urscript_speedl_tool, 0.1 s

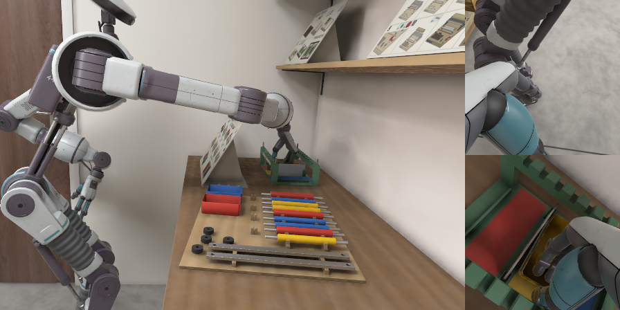R 235 409 1610, -44 90 -4, 89 43 16, 17, tips 21 40 153, 34 76 155, 9 77 155. L -710 661 1561, -62 78 8, -40 -40 83, 119, tips 21 14 152, 30 -130 154, 6 -130 154. Base. Camera 1280, 1 23 97, 100 -6 0

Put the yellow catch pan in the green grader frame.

speedl(in_tool([-0.009, 0.009, -0.048, 0.00, 0.02, -0.21]), a=5) # right
rq_move(217) # right
set_thumb([0.000, 0.000, 0.000]) # right
set_index([0.000, 0.000, 0.000]) # right
set_middle([0.000, 0.000, 0.000]) # right
speedl(in_tool([0.000, 0.000, 0.000, 0.00, 0.00, 0.00]), a=5) # left
rq_move(0) # left
set_thumb([0.000, 0.000, 0.000]) # left
set_index([0.000, 0.000, 0.000]) # left
set_middle([0.000, 0.000, 0.000]) # left
set_base([0.000, 0.000, 0.00])
